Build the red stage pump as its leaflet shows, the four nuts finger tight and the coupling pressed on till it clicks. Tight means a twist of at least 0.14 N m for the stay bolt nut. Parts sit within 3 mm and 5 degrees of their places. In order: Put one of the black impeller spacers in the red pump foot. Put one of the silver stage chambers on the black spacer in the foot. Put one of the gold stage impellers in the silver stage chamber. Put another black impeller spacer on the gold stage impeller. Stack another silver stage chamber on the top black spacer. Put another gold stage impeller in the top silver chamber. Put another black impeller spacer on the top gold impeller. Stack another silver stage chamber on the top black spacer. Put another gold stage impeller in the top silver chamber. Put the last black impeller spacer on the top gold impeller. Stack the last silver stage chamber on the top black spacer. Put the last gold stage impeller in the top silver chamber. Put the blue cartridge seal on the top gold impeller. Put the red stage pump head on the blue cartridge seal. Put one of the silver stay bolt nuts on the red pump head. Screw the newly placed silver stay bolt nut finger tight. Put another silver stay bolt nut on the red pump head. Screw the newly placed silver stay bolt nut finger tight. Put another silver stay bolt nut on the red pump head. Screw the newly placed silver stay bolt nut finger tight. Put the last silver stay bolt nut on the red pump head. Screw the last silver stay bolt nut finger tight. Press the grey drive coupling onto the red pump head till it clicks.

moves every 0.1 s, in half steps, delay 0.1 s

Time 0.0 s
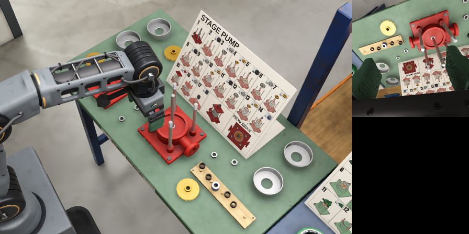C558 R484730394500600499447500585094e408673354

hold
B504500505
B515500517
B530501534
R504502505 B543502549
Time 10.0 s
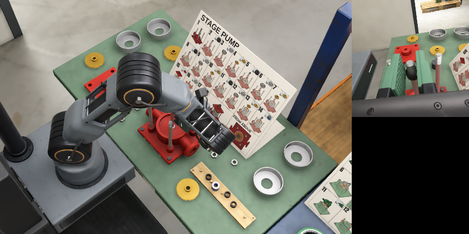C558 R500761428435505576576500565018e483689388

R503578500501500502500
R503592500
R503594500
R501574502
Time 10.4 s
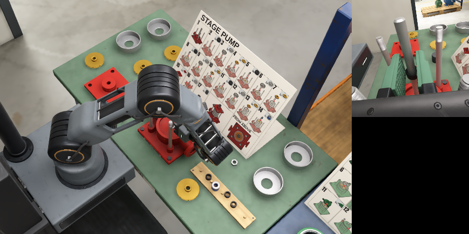C558 R500776428435500576576500565018e494700389

R501548502
R501524502
R501508502
hold
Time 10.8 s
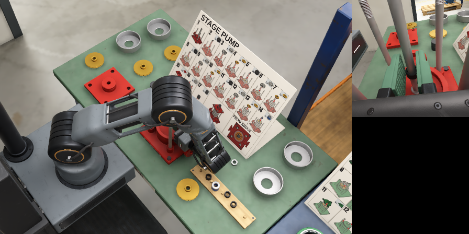C558 R500788428435500576576500565018e500709389

hold
R501498502500500500511
hold
hold
hold
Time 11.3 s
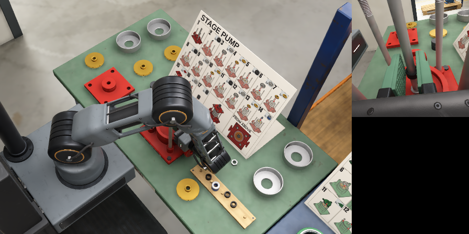C558 R500788428435501576576500565020e500709389

hold
hold
hold
R508480491499500498500
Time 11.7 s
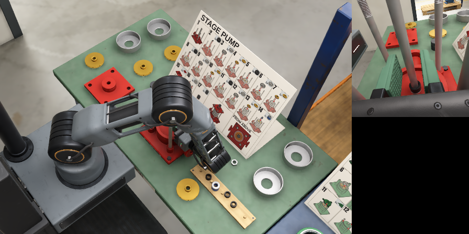C558 R501788428435501576576500565029e500709389

R516458481
R519428476493500495500
R519406476488500489493
R523396475484494485500
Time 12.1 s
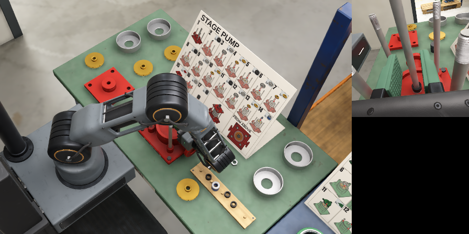C558 R504779425435504576576500565029e495702387

R532402473480486483500
R552430463475468474500
R573464453470452465500
R586510450470442460500
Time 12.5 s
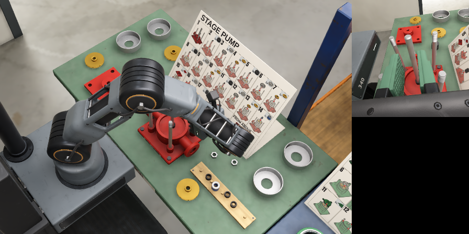C558 R511759418429526565567499574022e483690386

R587548451474436454500
R587572451480434449500
R589584453487434448500
R590590454491434447500
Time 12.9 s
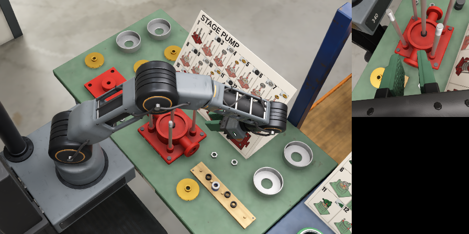C558 R530767407424561522527499596022e492698390

R590592457497434447500
R588592461504434446500
R589592463511436448500
R588588464518436450500
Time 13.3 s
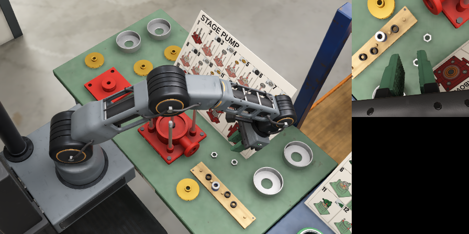C558 R550786398451586490479500598022e498706394

R583582468519440455500
R563564478517454464500
R541544486513468478500
R520524493506484489500
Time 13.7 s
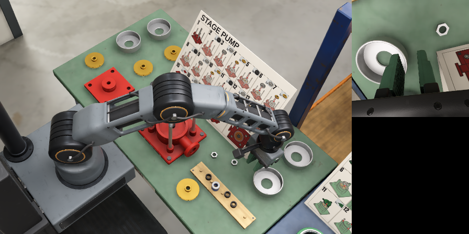C558 R566802391485598489441500581022e500710391

hold
hold
hold
R502514499
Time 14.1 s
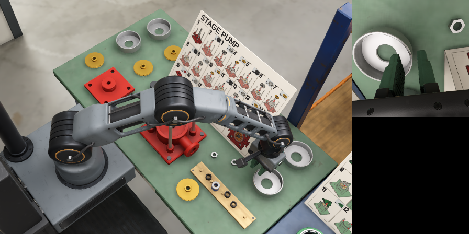C558 R569805390490599491436501576022e501711390

R503528497
R503532497
R500528500
R500516500
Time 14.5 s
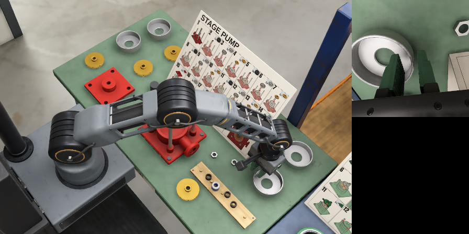C558 R569810390490599491435500576022e503714390

hold
hold
R500500500502498499478
hold
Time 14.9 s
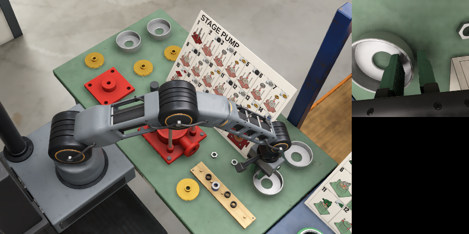C558 R569812390490599491435501576022e503715390

R500500500500500500500
hold
hold
hold
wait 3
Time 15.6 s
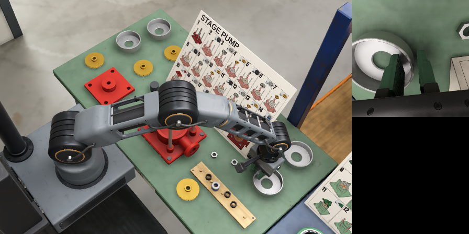C558 R569812390491599491435500576022e503715390

hold
hold
hold
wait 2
R494478502
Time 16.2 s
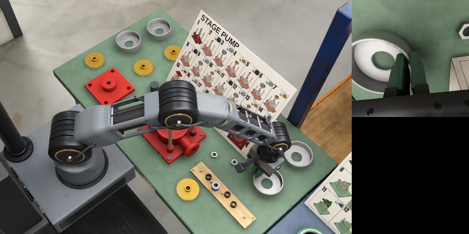C558 R569812390490599492435500576007e503715390

R485454507
R463432521497496497500
R436422536495494497500
R420418545493492495500
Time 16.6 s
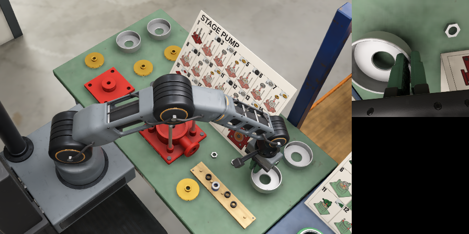C558 R565804392491599491434501575007e499707391

R414418548495492497500
R414418548496492495500
R416418549496492495500
R413416549495492497500
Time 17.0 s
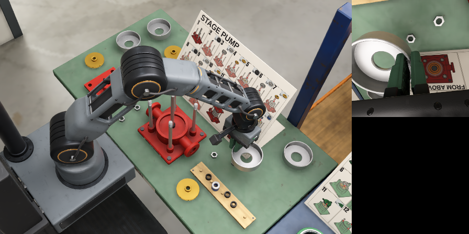C558 R548786402495599487430506571007e481688395

R414416548495492497500
R416418549495492494500
R416418549495492494500
R414418548495492497500
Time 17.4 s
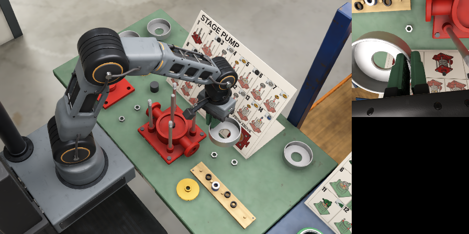C558 R529769413500599484426511567007e460677396

R414418548495494497500
R416420549496492495500
R413422549496492495500
R410426552495492494500
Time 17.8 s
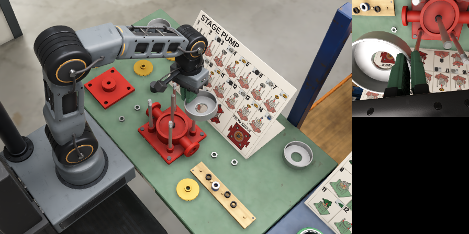C558 R510751423504598481423515562007e440672391

R413442549495490494500
R436496536496490495500
R464552523496492495500
R486576512
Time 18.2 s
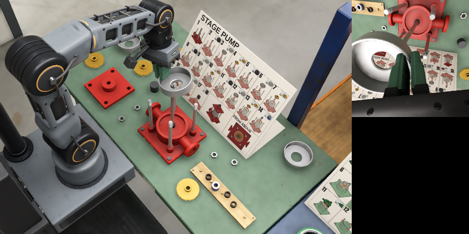C558 R493742433510597478420521556007e431671384

R497572503499498498500
R500562500
R500550500
R500526500
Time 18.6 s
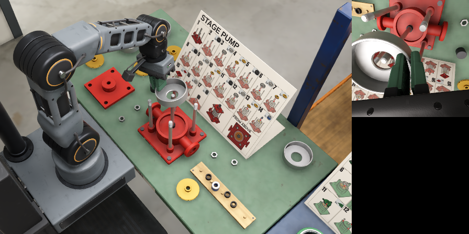C558 R491758434511597477419522554007e435671389

hold
hold
hold
R501516502497500497500
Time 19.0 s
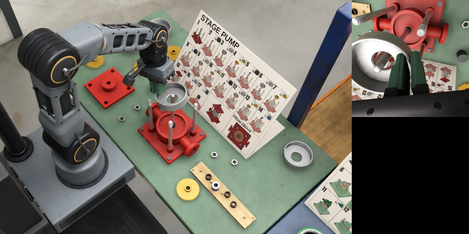C558 R491762434511597477419522554007e436672390

R501540502
R501564502
R500578500
R500586500
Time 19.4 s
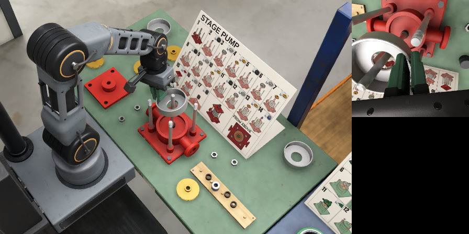C558 R491773434512597476419523554007e440672394

R500588500
R500580500
R500566500
R500546500
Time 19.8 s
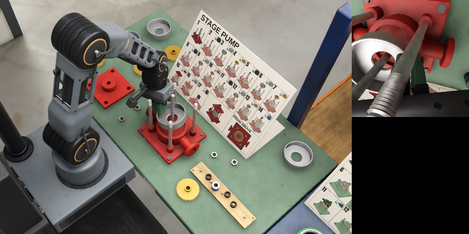C558 R491792434511597476419523554007e450676405

R500526500
R500510500
hold
hold
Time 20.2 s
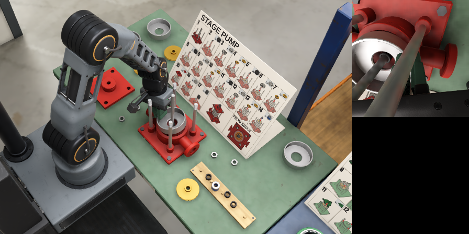C558 R491797434512597477419523554007e454678410

R500498500
hold
hold
hold
R500500500500500500521
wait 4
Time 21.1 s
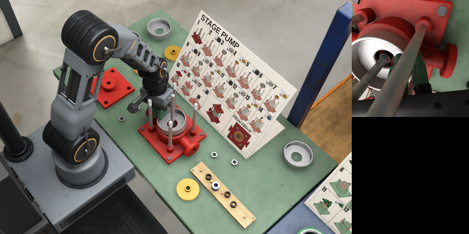C558 R491797434511597477419522554017e454678410

hold
hold
hold
R498478501
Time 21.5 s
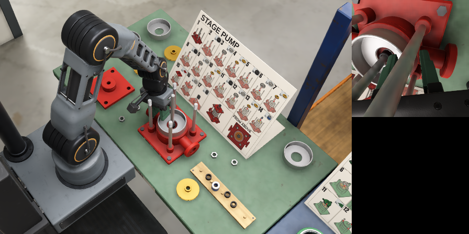C558 R491797434512597477419523554028e454678410

R497452500
R497418500
R497394500
R494380500498504501500
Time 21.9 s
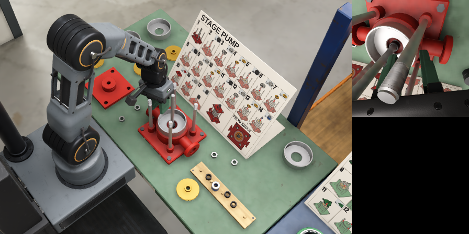C558 R491784435512597477419523554028e448675403

R485382497498514504505
R460418490493544514500
R438456474490574522500
R445482439489584528500
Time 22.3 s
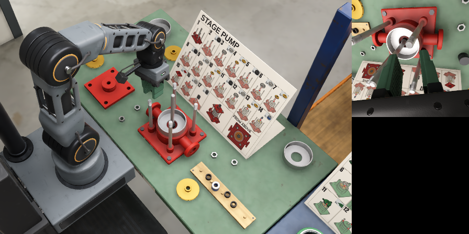C558 R485763433500596472432520570032e437672391

R463498405494584529500
R488514389499580527500
R512530392502576527500
R533550403504576526500
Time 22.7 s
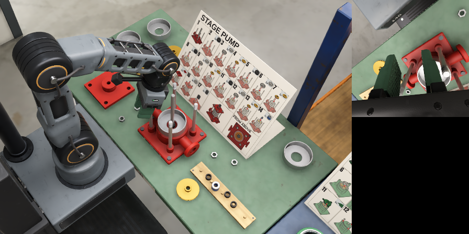C558 R479764413465592481482513597033e433671387

R549568416507574523500
R559578428510572521500
R567582437513568518500
R569586443516566515500
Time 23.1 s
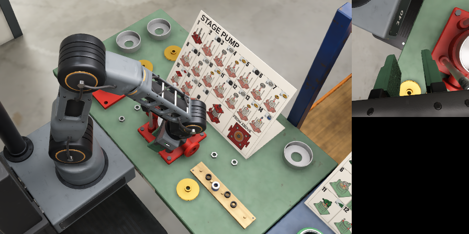C558 R490778396447584513534507594033e453674388

R572588446516566513500
R573586447516564510500
R572582449518562508500
R557566459515550505500
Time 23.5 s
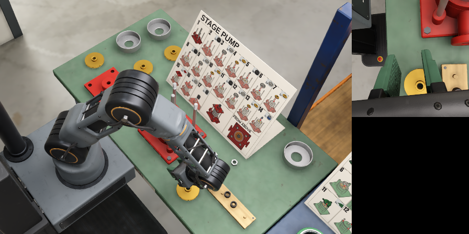C558 R505796384454575548573502568033e479687375

R539548472510534502500
R521526487503518500500
R506510495500506500500
hold
